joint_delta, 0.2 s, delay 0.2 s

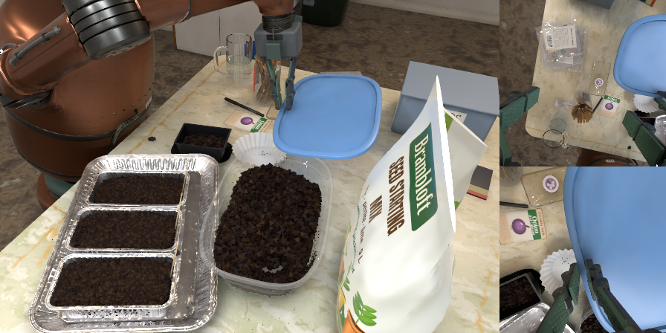R joints 136 41 -89 96 113 -81 -15, 657 51 164, 16 1 -99, 98 10 16, 13. L joints 152 74 -104 85 127 -106 41, 642 315 331, 0 0 -100, 0 -100 0, 138. Torso joints 145. Camera 893 -755 678, -28 70 -66, 92 39 3

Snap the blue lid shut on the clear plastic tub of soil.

R485642509599568453433487 L501500500501500500501500
